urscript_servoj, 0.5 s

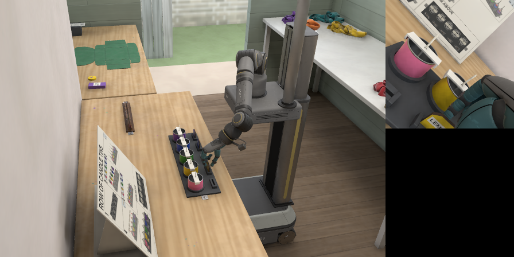R joints -58 60 13 62 -64 58 103, 409 482 44, 11 0 -99, 99 -6 11, 6, tips 12 26 105, 13 53 105, 5 36 62. Torso joints 588. Base. Camera 745 1657 971, -19 -83 -53, -98 22 1
servoj([-1.0066, 1.0473, 0.2250, 1.0867, -1.1221, 1.0050, 1.7960])
rq_move(236)
set_thumb([0.012, 0.026, 0.105])
set_index([0.013, 0.053, 0.105])
set_middle([0.005, 0.036, 0.062])
set_torso([0.588])
set_base([0.000, 0.000, 0.0000])

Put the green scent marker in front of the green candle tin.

servoj([-0.9042, 0.8576, 0.2944, 1.2024, -1.1005, 1.0390, 1.6981])
rq_move(237)
set_thumb([0.012, 0.027, 0.105])
set_index([0.012, 0.053, 0.105])
set_torso([0.589])
